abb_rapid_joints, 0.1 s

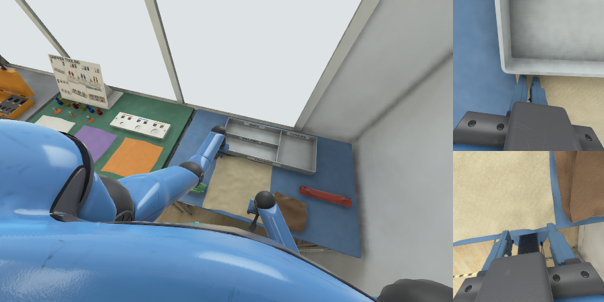R joints -35 -15 106 0 -91 35, 294 -68 71, 0 0 -100, 0 -100 0, 60. L joints -1 27 46 0 -72 -7, 573 204 27, 1 -1 -100, -14 -99 1, 9. Torso joints 842. Base. Camera 95 20 932, 49 15 -86, 29 -96 0
T_ROB_R: MoveAbsJ [-34.8,-15.0,106.0,-0.2,-91.1,34.7], vmax, fine, tool0;
T_ROB_R: g_MoveTo 59.8;
T_ROB_L: MoveAbsJ [-1.2,27.0,45.8,0.4,-72.4,-6.8], vmax, fine, tool0;
T_ROB_L: g_MoveTo 9.5;
Set_torso [842.1];
Set_base [0.0,0.0,0.0];

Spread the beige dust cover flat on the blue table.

T_ROB_R: MoveAbsJ [-35.5,-14.7,105.8,-0.2,-91.3,35.4], vmax, fine, tool0;
T_ROB_L: MoveAbsJ [-2.0,25.6,50.8,0.4,-75.9,-5.7], vmax, fine, tool0;
T_ROB_L: g_MoveTo 14.5;
Set_base [0.0,-0.1,0.0];
